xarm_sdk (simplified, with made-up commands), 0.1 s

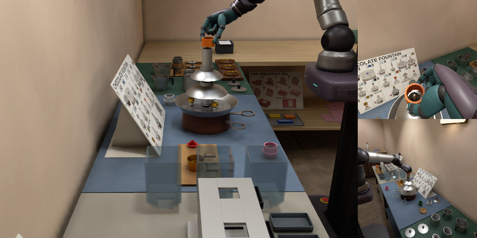R 545 -14 356, 41 40 -82, 69 -72 0, 28, tips 14 16 124, 15 73 125, 7 45 63, -10 43 56, -22 42 51. Base. Camera 685 1435 642, -2 -92 -39, -100 2 -1
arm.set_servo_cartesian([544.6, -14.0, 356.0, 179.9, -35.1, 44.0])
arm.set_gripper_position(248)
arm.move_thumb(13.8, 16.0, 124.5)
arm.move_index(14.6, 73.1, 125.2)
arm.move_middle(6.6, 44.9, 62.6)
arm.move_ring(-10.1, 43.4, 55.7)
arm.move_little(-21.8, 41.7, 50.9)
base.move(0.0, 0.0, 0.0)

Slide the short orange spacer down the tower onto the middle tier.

arm.set_servo_cartesian([544.2, -13.6, 350.0, 180.0, -35.1, 43.9])
arm.set_gripper_position(114)
arm.move_thumb(15.0, 37.9, 120.5)
arm.move_index(17.3, 52.5, 120.4)
arm.move_middle(6.6, 44.9, 62.5)
arm.move_ring(-10.3, 43.7, 55.4)
arm.move_little(-21.2, 41.1, 51.1)
base.move(0.0, -0.1, 0.0)
